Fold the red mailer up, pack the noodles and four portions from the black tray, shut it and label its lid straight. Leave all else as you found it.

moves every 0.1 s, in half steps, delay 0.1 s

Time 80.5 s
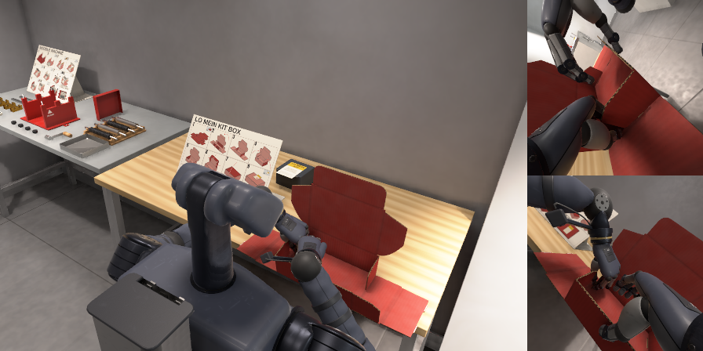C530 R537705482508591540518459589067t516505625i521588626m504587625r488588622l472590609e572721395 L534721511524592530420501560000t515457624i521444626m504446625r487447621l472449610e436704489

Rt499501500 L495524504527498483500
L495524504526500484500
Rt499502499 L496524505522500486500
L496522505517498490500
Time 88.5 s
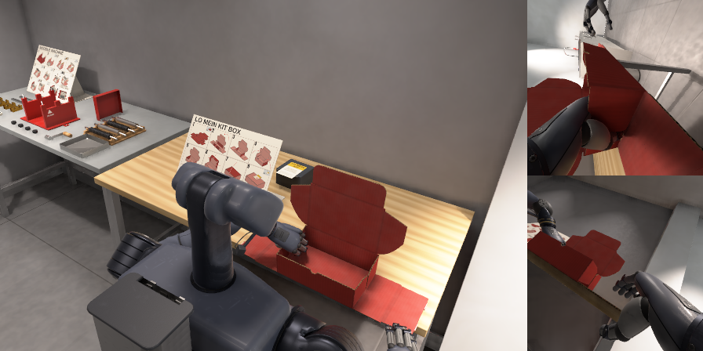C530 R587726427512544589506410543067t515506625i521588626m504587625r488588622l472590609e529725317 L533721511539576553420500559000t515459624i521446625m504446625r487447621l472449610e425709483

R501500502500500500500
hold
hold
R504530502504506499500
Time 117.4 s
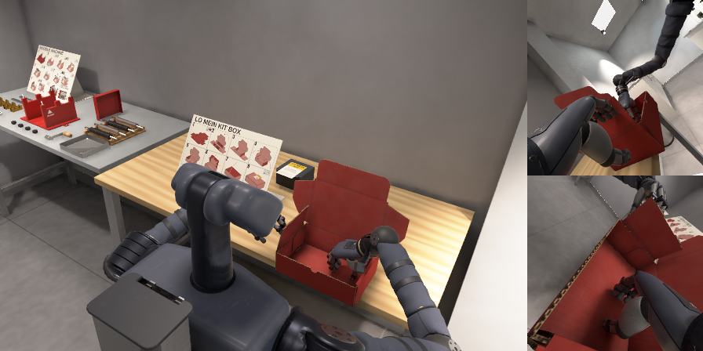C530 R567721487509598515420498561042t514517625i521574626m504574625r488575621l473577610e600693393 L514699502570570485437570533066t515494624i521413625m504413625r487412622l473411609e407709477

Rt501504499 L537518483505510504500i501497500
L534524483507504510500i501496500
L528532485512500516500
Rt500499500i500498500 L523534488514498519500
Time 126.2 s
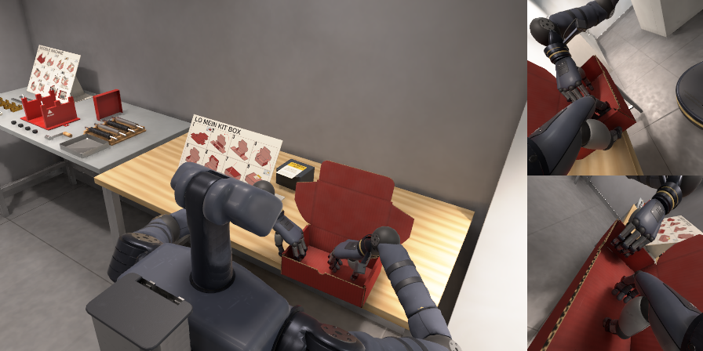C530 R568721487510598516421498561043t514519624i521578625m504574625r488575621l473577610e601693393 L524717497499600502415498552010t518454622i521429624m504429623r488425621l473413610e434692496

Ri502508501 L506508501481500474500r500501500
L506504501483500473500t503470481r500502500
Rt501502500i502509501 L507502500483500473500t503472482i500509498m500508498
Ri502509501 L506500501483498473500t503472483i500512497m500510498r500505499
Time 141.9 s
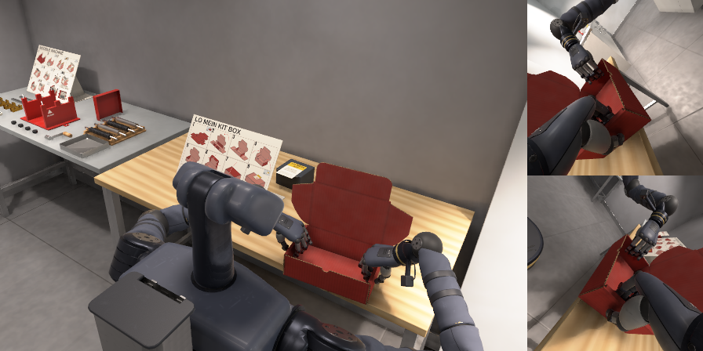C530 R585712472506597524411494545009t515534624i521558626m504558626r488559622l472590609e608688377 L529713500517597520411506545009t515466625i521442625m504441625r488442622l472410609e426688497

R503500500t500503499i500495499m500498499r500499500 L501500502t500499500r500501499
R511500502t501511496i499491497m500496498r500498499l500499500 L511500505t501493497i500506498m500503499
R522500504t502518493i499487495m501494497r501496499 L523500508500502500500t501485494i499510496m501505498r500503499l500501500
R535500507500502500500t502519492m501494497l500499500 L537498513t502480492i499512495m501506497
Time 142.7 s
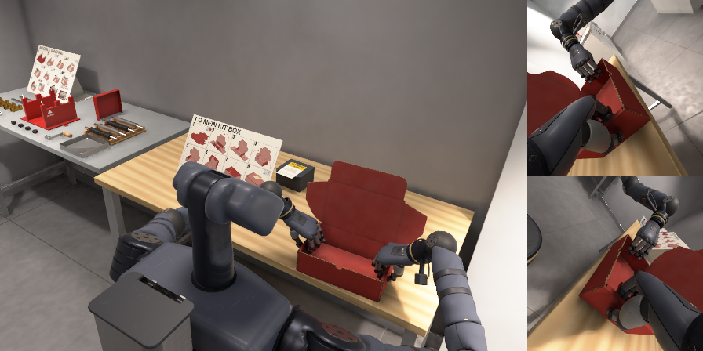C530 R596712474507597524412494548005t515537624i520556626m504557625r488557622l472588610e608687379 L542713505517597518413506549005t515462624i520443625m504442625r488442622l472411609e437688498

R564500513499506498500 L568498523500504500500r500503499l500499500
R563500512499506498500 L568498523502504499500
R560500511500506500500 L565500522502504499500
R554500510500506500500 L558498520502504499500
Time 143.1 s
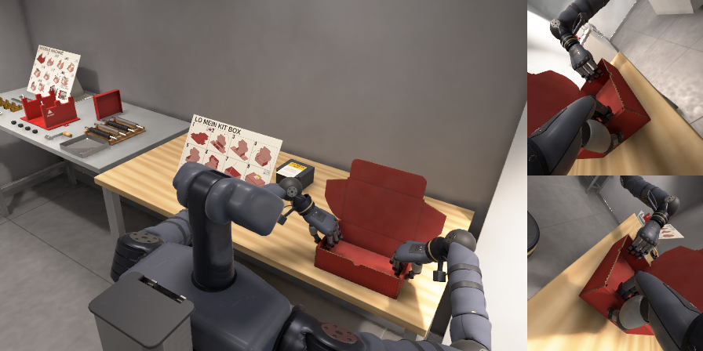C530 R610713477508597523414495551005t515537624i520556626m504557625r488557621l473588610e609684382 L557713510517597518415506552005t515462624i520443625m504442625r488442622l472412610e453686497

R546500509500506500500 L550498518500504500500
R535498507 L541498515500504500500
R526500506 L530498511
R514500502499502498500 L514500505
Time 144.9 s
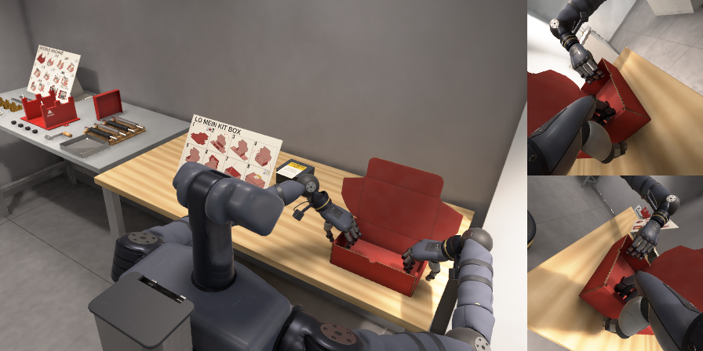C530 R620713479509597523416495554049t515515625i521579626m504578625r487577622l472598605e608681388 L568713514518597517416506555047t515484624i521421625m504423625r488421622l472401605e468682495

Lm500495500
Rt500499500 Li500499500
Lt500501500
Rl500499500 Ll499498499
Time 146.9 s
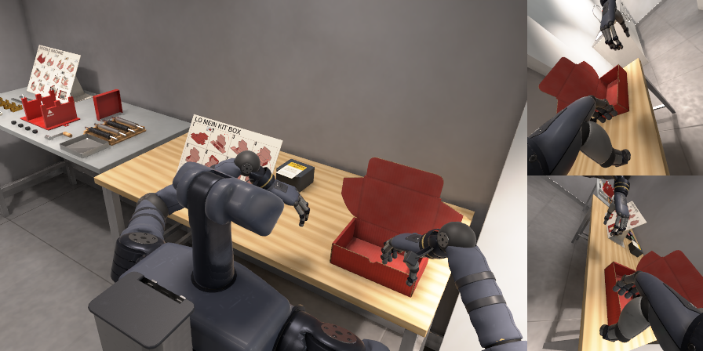C530 R589682447502599512454491588066t515506624i521587626m504587625r487587622l473588610e615672353 L522686503512599510402510518066t515494624i521413625m504413625r488412622l472410609e425676501

R450480447494522509500 L404482480491476501500
R462484461496518508500 L403480481490478503500
R480492480 L404482480490478503500
L410482481491478501500
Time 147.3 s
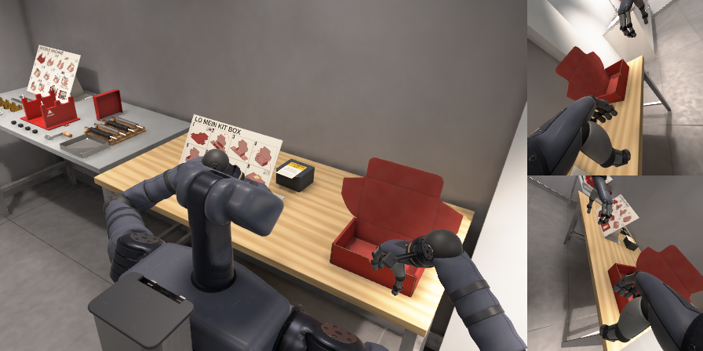C530 R580678436498600509469491595066t515506624i521587626m504587625r487587622l473588610e614666343 L501682499510599505401510500066t515494624i521413625m504413625r488412622l472410609e404673495

R500500500 L427484484491482501500
L446488490493486500500
L469494495
hold
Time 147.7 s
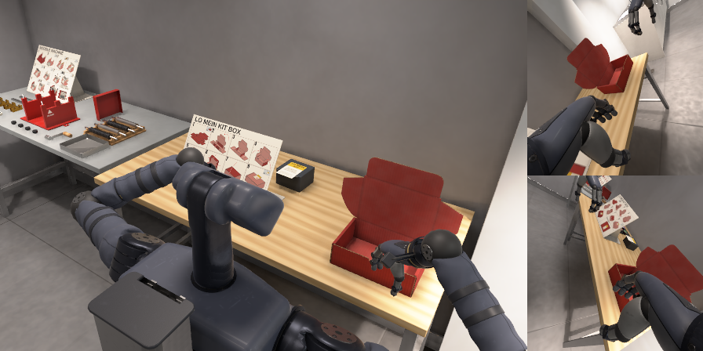C530 R579678436497600509469491595066t515506624i521587626m504587625r487587622l473588610e614666342 L486679495510600502401510487066t515494624i521413625m504413625r488412622l472410609e387666485

hold
hold
hold
hold
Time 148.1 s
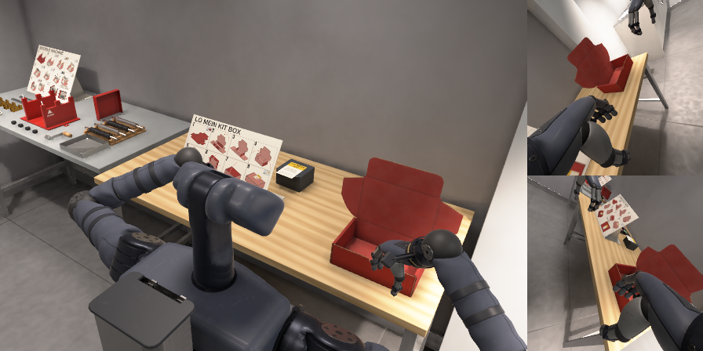C530 R579678436497600509469491595066t515506624i521587626m504587625r487587622l473588610e614666342 L486679495509600501401510487066t515494624i521413625m504413625r488412622l472410609e385665484

R500494500e500492500 L500494500e500490500
R500484500e500482500 L500484500e500478500
R500472500e500470500 L500472500e500470500
R499462498e501464502 L500462500e503466500
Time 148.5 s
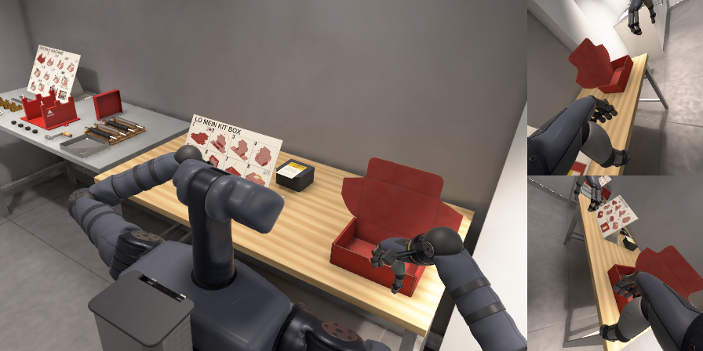C530 R579675436497600509469491595066t515506624i521587626m504587625r487587622l473588610e614664342 L486676495509600501401509487066t515494624i521413625m504413625r488412622l472410609e385663484

R500452500e502462506 L500454500e505462504
R500456500e502464506 L500456500e504464502
R500464500e501466502 L500464500e502466499
R500466500e500464500 L500464500e500462500
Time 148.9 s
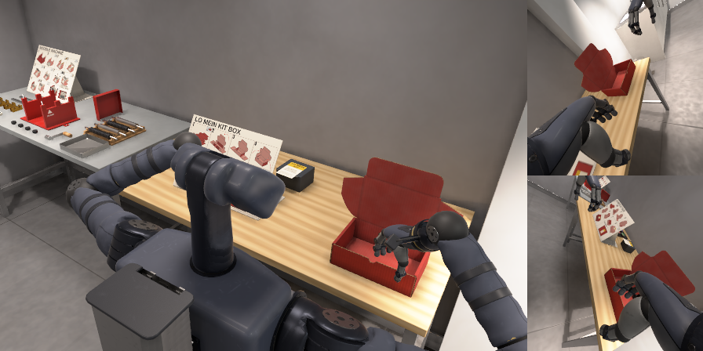C530 R579666436497600509469491595066t515506624i521587626m504587625r487587622l473588610e614656343 L486667495510600501401510487066t515494624i521413625m504413625r488412622l472410609e386656485

R500468500e500466500 L499468498e502466499
R500464500e500466500 L499464498e500466500
R500462500e500464500 L500464500e501464502
R500466500e500466500 L500466500e501466502
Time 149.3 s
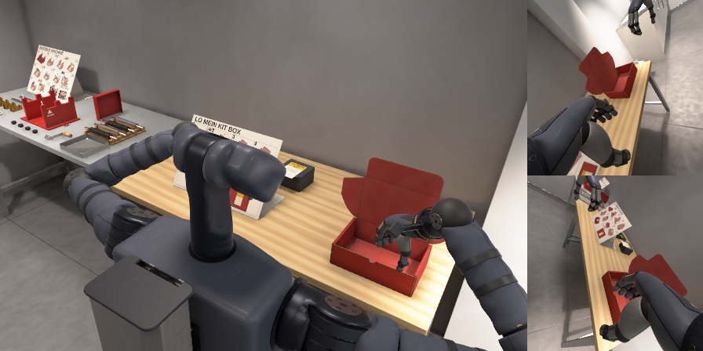C530 R579658436497600509469491595066t515506624i521587626m504587625r487587622l473588610e614649343 L486659495509600502401510487066t515494624i521413625m504413625r488412622l472410609e386648485

R500472500e500472500 L500470500e500470500
R500472500e500472500 L500472500e502472499
R499468498e499466498 L500468500e500466500
R499468498e499466498 L500468500e499464498
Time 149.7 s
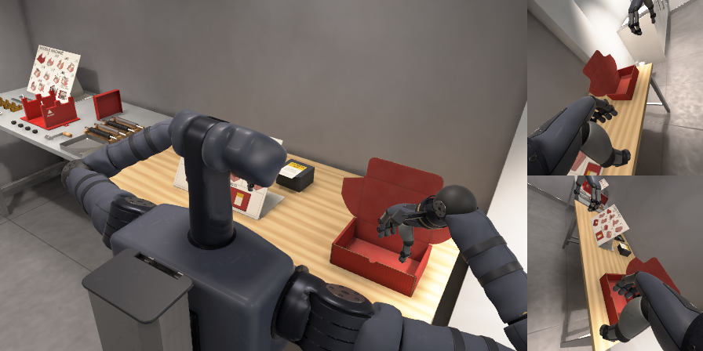C530 R579652436497600509469491595066t515506624i521587626m504587625r487587622l473588610e614642343 L486652495509600501401510487066t515494624i521413625m504413625r488412622l472410609e386641485

R500462500e500462500 L500462500e500462500
R500458500e501458502 L500458500e502458499
R500460500e500458500 L500460500e500460500
R500464500e500462500 L500464500e500462500
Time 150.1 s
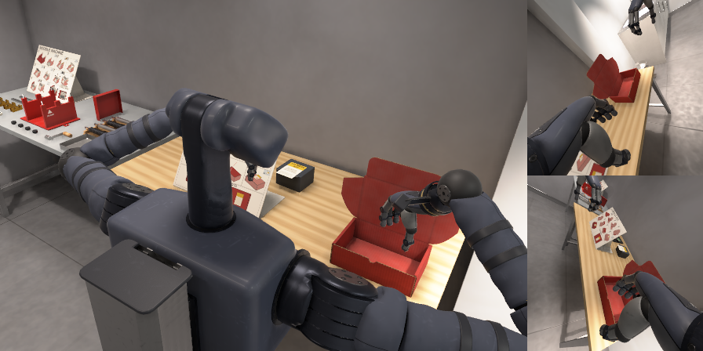C530 R579643436497600509469491595066t515506624i521587626m504587625r487587622l473588610e614634343 L486644495509600501401510487066t515494624i521413625m504413625r488412622l472410609e386633485

R500464500e500466500 L499466498e500466500
R500466500e500466500 L500466500e500466500
R500468500e500468500 L500468500e500466500
R500470500e500470500 L500470500e500470500
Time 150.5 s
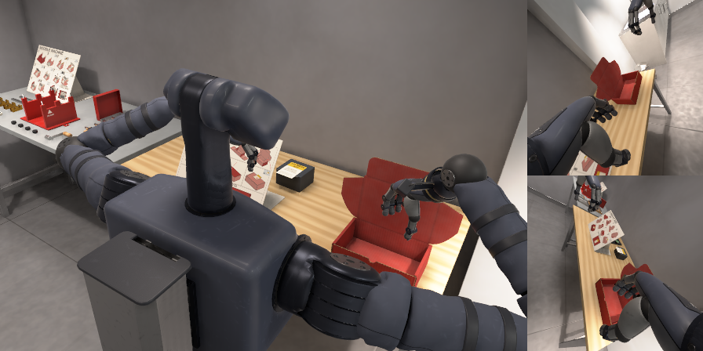C530 R579636436497600509469491595066t515506624i521587626m504587625r487587622l473588610e614626343 L486637495509600502401510487066t515494624i521413625m504413625r488412622l472410609e386625485

R500472500e500472500 L500472500e500472500
R500480500e499472496 L500480500e498472497
Re498480494 L500490500e496478495
hold
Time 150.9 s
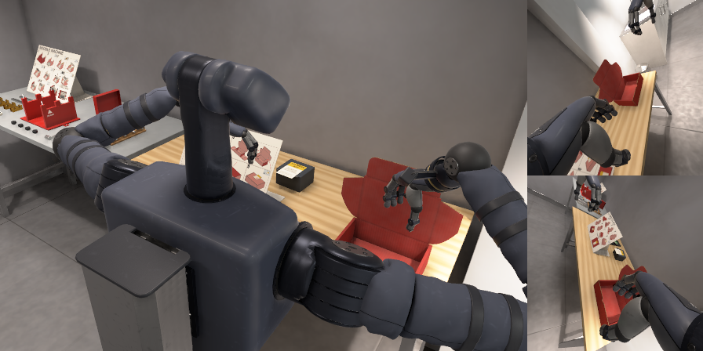C530 R579631436497600509469491595066t515506624i521587626m504587625r487587622l473588610e614620343 L486632495509600501401510487066t515494624i521413625m504413625r488412622l472410609e386619485

hold
R500498500
hold
E499500
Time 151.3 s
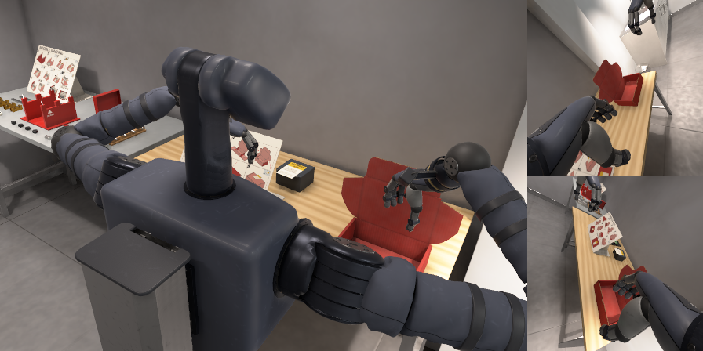C530 R579631436497600509469491595066t515506624i521587626m504587625r487587622l473588610e614619342 L486632495509600502401510487066t515494624i521413625m504413625r488412622l472410609e385618484

E484499
E456497
E422496
E393495
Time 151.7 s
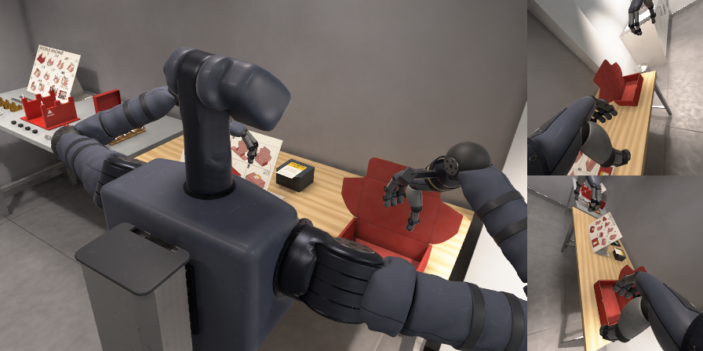C530 R579631436497600509469491595066t515506624i521587626m504587625r487587622l473588610e614619342 L486632495510600502401510487066t515494624i521413625m504413625r488412622l472410609e385618484

E379494
E383494
E405495
E439497
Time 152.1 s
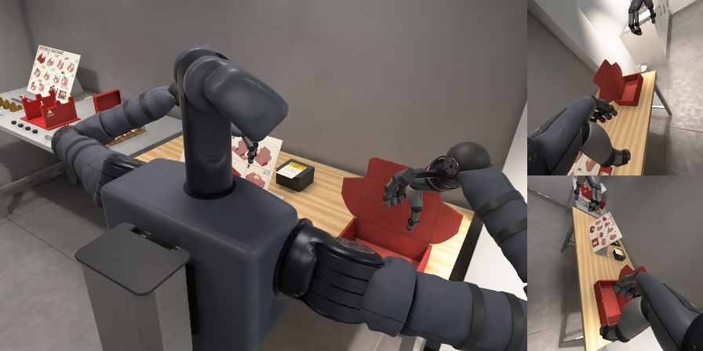C530 R579631436497600509469491595066t515506624i521587626m504587625r487587622l473588610e614619342 L486632495509600502401510487066t515494624i521413625m504413625r488412622l472410609e385618484

hold
hold
hold
hold
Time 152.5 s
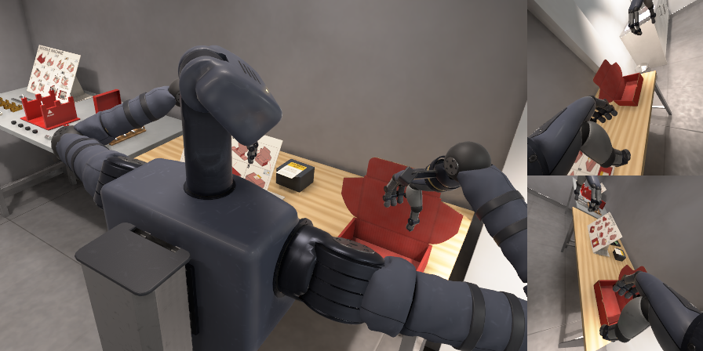C530 R579631436497600509469491595066t515506624i521587626m504587625r487587622l473588610e614619342 L486632495509600502401510487066t515494624i521413625m504413625r488412622l472410609e385618484

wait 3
B500500505
B500500514
B500500526
L496500501 B500500537
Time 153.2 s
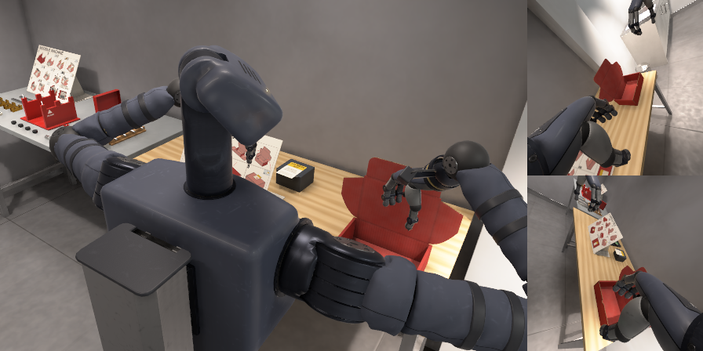C530 R579631438497600509468491594066t515506624i521587626m504587625r487587622l473588610e614619344 L484632495509600502402509485066t515494624i521413625m504413625r488412622l472410609e384618483

B500500547
R498500501 B500500555
R497500501 L498500499 B500500562
B500500569
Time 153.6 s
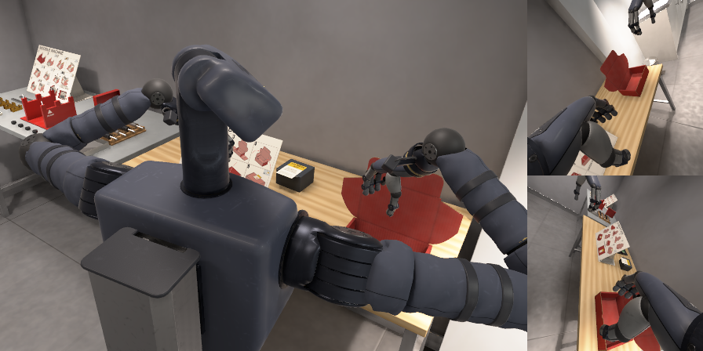C530 R569631451496600508455491589066t515506624i521587626m504587625r487587622l473588610e617619363 L468632495509600503404510472066t515494624i521413625m504413625r488412622l472410609e370618469

B500500574
B500500577
B500500579
L498500499 B500500579
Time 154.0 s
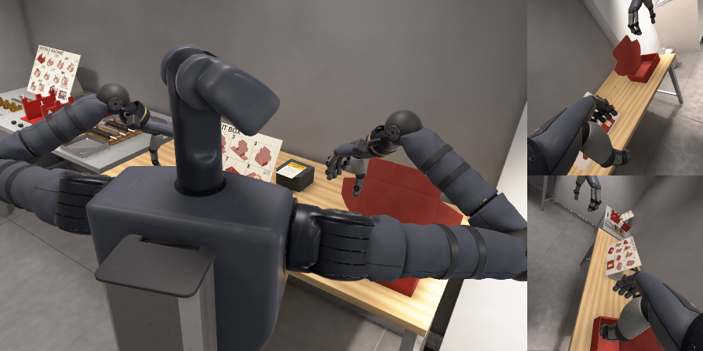C530 R551631470494600507437491577066t515506624i521587626m504587625r487587622l473588610e617619394 L443632490508600505413510452066t515494624i521413625m504413625r488412622l472410609e352617443

B500500578
B500500574
B500500570
B500500564
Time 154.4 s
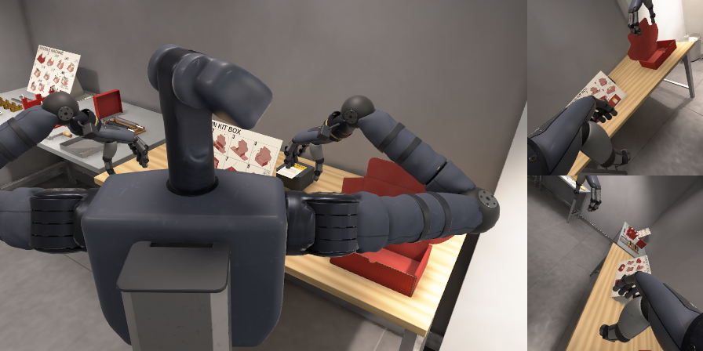C530 R527631484493600505421491560066t515506624i521587626m504587625r487587622l473588610e609619426 L417632479507600507426510433066t515494624i521413625m504413625r488412622l472410609e340617412

B500500557
B500500547
L503498500 B500500538
B500500528
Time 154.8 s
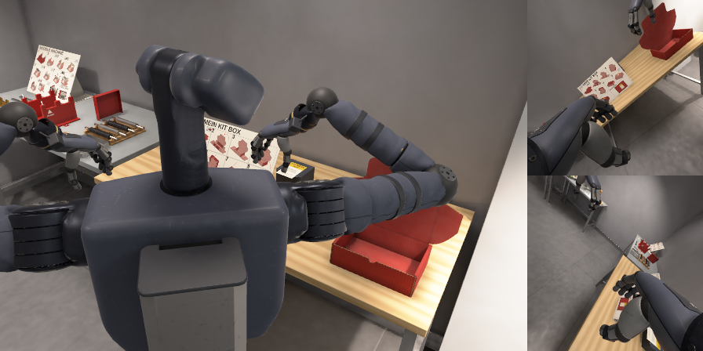C530 R508631491492600504412491546066t515506624i521587626m504587625r487587622l473588610e598619449 L400632467506600508439510421066t515494624i521413625m504413625r488412622l472410609e336617388

R503500501 B500500517
R504500500 L503500501
B504500501
L503500501 B511500501
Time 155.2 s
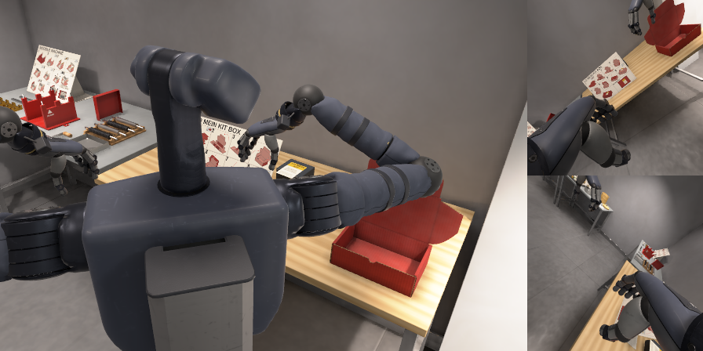C530 R501631493492600504409491541066t515506624i521587626m504587625r487587622l473588610e594619455 L395632463505600508444510418066t515494624i521413625m504413625r488412622l472410609e336618380

B519500502
B526500503
B533500503
B540500504
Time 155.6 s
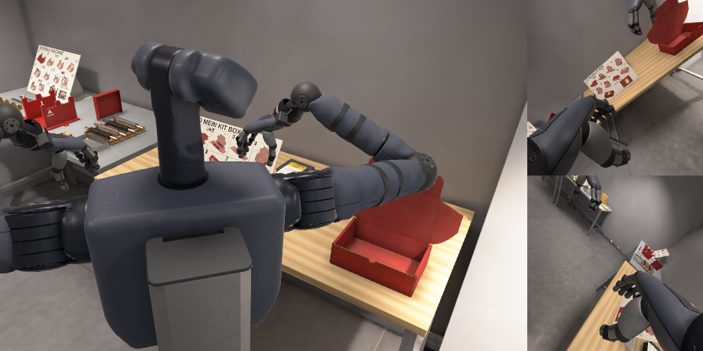C530 R499631500492600504409491540066t515506624i521587626m504587625r487587622l473588610e592619463 L393631469505600508444510418066t515494624i521413625m504413625r488412622l472410609e334618387

B546500505
R499500503 B551500507
B556500507
B561501508
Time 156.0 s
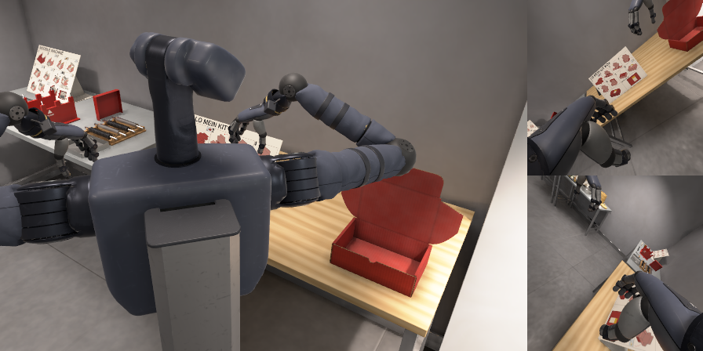C530 R492631518492600504408491539066t515506624i521587626m504587625r487587622l473588610e585619483 L387631487505600508445510417066t515494624i521413625m504413625r488412622l472410609e328618404

B565501508
B568501507
B570500506
B571501508
